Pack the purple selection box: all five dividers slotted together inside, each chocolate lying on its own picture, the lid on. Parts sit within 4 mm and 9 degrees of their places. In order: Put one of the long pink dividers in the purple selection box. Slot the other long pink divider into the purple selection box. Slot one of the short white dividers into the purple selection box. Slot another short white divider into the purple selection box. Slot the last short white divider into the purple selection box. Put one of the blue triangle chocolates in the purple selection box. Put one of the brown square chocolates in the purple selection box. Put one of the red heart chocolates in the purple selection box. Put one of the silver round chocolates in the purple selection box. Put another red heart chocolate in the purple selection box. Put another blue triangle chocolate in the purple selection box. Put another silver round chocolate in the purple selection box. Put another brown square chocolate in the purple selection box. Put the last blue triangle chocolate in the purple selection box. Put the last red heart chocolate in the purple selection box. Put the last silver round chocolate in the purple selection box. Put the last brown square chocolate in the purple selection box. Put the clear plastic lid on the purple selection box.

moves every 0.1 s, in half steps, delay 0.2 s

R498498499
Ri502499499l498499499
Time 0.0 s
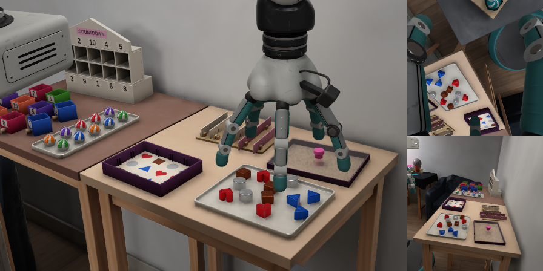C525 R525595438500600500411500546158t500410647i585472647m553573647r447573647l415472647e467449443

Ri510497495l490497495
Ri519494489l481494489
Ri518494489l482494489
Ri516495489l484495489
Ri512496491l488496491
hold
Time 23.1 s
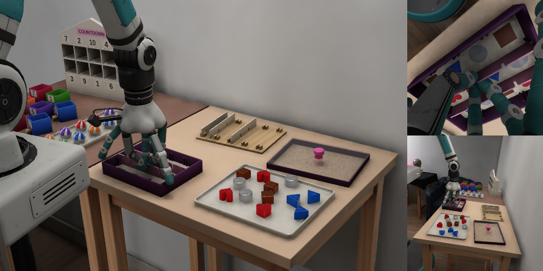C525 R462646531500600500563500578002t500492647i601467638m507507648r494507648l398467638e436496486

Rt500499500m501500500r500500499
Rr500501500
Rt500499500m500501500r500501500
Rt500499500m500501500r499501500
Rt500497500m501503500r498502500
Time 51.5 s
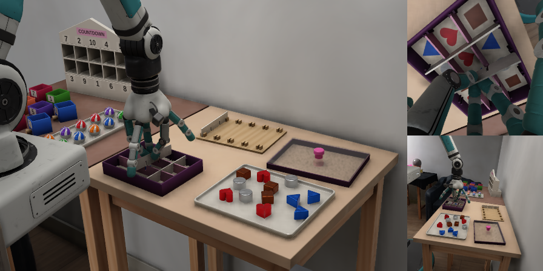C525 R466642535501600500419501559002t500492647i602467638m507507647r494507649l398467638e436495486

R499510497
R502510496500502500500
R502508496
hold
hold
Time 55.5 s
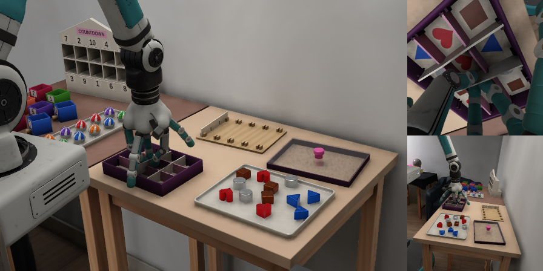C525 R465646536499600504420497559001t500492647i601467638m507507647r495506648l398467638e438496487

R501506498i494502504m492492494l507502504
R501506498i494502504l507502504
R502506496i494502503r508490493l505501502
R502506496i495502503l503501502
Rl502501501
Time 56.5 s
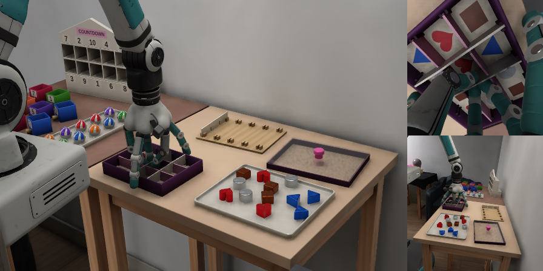C525 R466648535499600500420499559000t500493646i590471645m507507647r495506648l411471645e439498490

hold
Rt500506497m495495496r505494496
Rt500501499m499499499r501499499
Rt500499500m500501500r500501500
Rm500501500
Rt500499500m500501500r500501499
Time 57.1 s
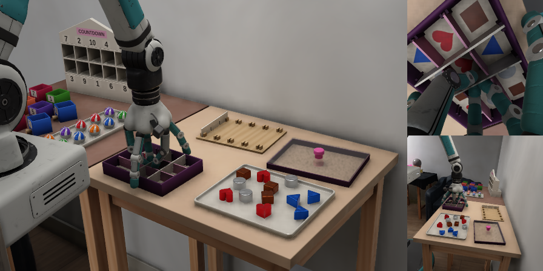C525 R466648535500600500419500559002t500492647i589471645m507508647r494507648l411471645e439498490

Rm501501500r499501499
Rt500496499m503504499r498503499
Rt500495499i511496494m503505499r498504499l489497494
Rt500496500i513496492l485495491
Ri513496492m502505501l485495490
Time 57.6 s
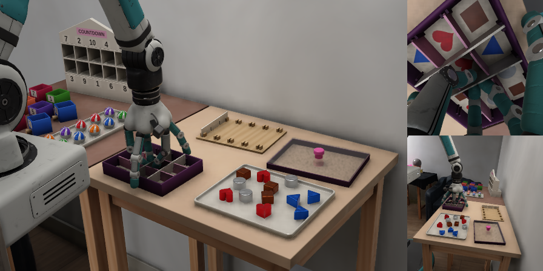C525 R466648535500600500419499559007t500489646i589471645m508509646r493509647l411471645e439498490

Ri512496491r499502500l488496491
Ri509497493l490497492
Ri507497494
R499498497i505498496
Rm502502502r499501501l498499498
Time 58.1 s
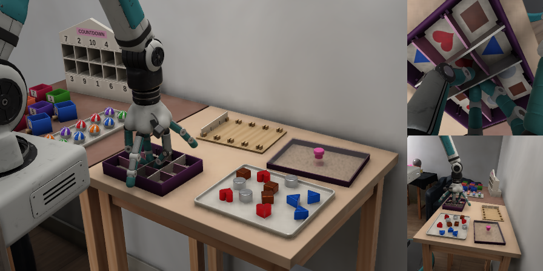C525 R466648535500600500419499559013t500486646i608465633m508513646r492511646l390465632e439498489

R499496497i503499498
R501486498t500498500m504503501r498502500
R501466498r499501500
R510456513m501500500
R533462549500498500500m498498500
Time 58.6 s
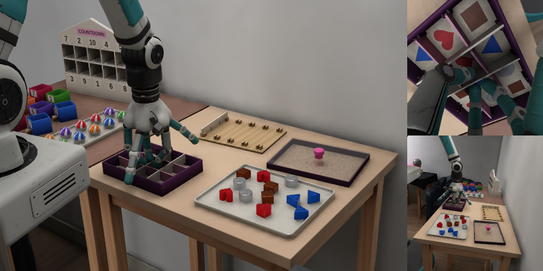C525 R466645535500600500419500559017t500485646i613463629m511515647r491513647l388463629e438497489

R555474580500496500500
R565484596500496500500
R568490601500496500500
R569494602
R568494599500498500500
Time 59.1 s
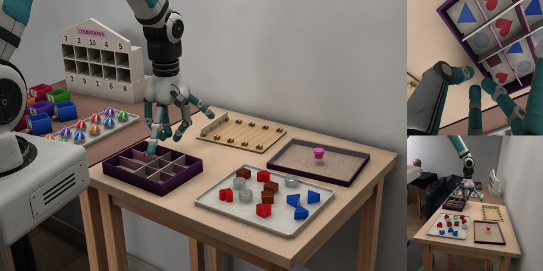C525 R478638554500600500418500557017t500484646i613463629m510514647r491513647l388463629e440500492

R568496599503496499500
R565500596503496499500
R557500585
R545504567503498499500
R528510540
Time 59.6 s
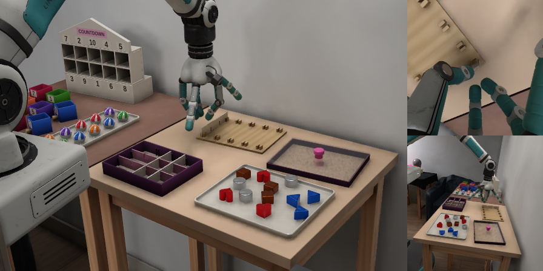C525 R496638582499600499416500555016t500484646i613463629m510513647r491513647l388463629e450518507

R514512519
R506504507
hold
hold
R501514498
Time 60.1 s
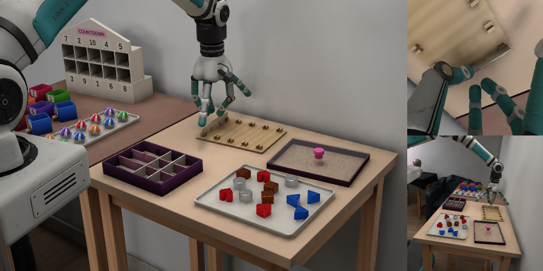C525 R502640590500600500416500554016t500484646i613463629m510513647r491513647l388463629e454529513

R501530498
R499528497
R499516497t500501500m499498500r501498500
R500510496t500505500m497495500r503496500
R501506498r503495500
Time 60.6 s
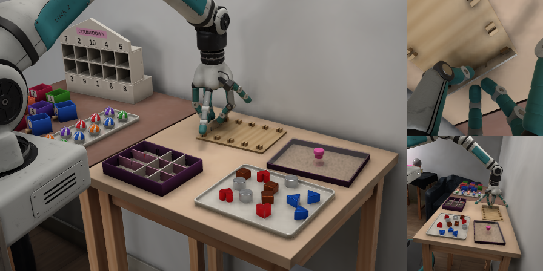C525 R502645590500600500416500554016t500484646i613463629m509513647r491513647l388463629e455532514

Rt500505500m496495499r503495499
Rt500505500m496495499r504495499
Rt500505500m495494501r504495501
Rt500505500r505495502
Rt500502498i499500501m496496498r504496499l500500501
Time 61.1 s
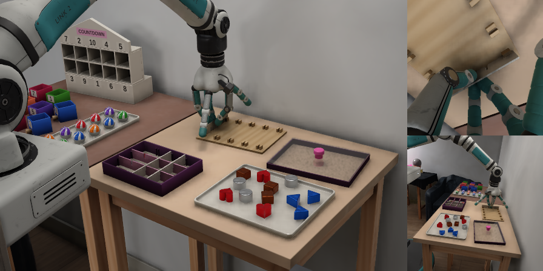C525 R502646590500600500416500554004t500491647i613463629m507508648r493508647l388463629e455533515

Rt500503497i497501503m497497495r504497495l504501504
Ri496502504l506502505
Ri496502504l505502504
Ri496501503
Rt500502499l499500499
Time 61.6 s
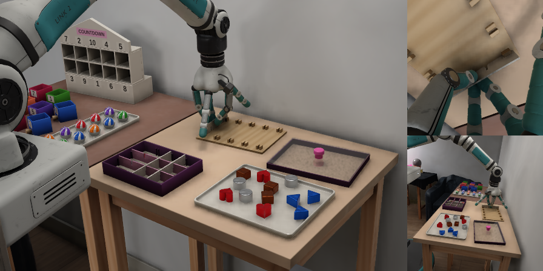C525 R502647590500600500416500554002t500492646i610464632m507507648r494507648l393465634e455533515

Rr503497497
R499492497i496501503
R499484497i495502503
R501468498
R495456491i498501502
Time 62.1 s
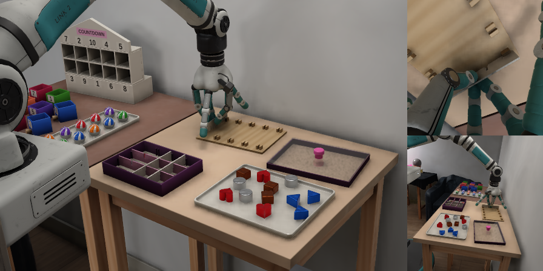C525 R502645590500600500416500554002t500492646i605466636m506507647r493507647l397467638e455532515

R470456463498502499500
R441466431498504499500
R424476413500506500500
R418486408500506500500i501500499
R417494405499506502500
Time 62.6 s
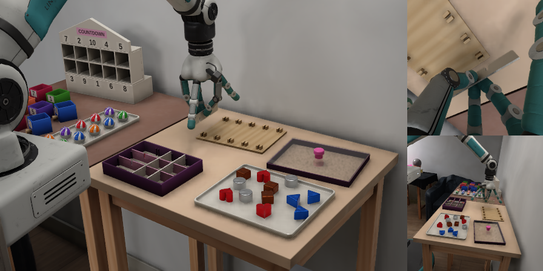C525 R493636580500600500417500556002t500492646i602467638m506507647r493507647l397467638e450519509

R417498405499506502500
R417500405i499500500
R420504407497504501500
R430506415497506501500
R441510431499504502500
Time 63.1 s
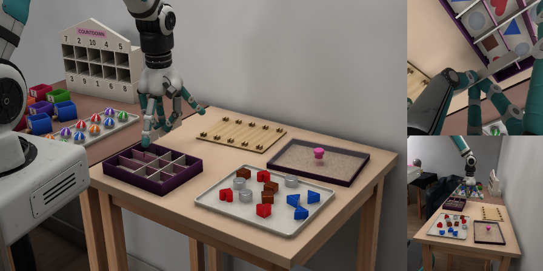C525 R470635555501600501420500560002t500492646i602467638m506507647r493507647l397467638e438500493

R461516455499502502500
R482520477500502500500
R494514489
hold
hold
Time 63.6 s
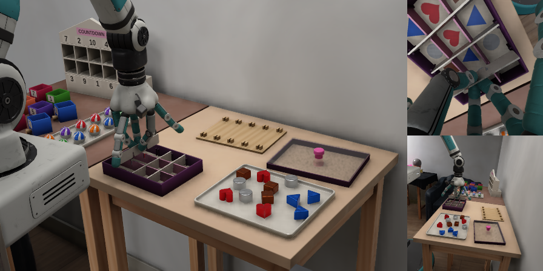C525 R458639542501600500422500562002t500492646i601467638m506507647r493507647l397467638e432495486

R501498498
hold
R498504499499502502500
R496508500
R497508501500502500500
R497506501
R498506499
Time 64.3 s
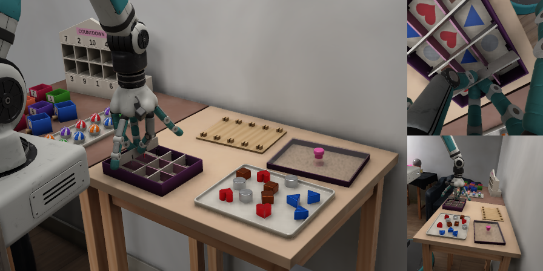C525 R458641542500600500422500563002t500492646i601467638m506507647r493507647l397467638e432495488

R498508499
R497508501
R499506502
R501506498
R502506496
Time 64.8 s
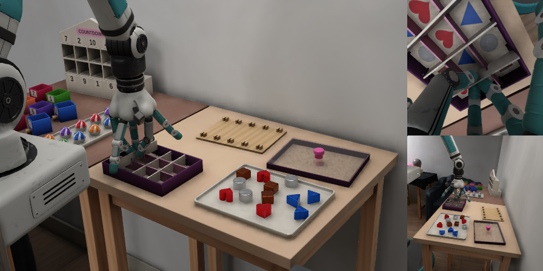C525 R457643542500600500423500564002t500492646i601467638m506507647r493507647l397467638e433497490

R502504496
hold
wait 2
R501500498
R501504498
R501508498
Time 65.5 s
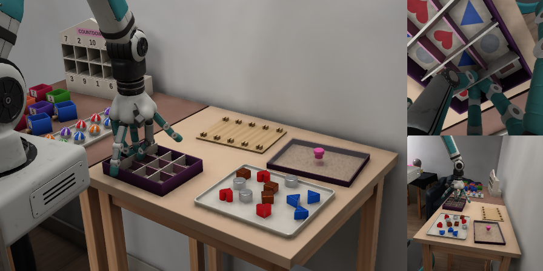C525 R457645542500600500423500564002t500492646i601467638m506507647r493507647l397467638e433497491

R501508498
R501506498
R502506496
hold
hold
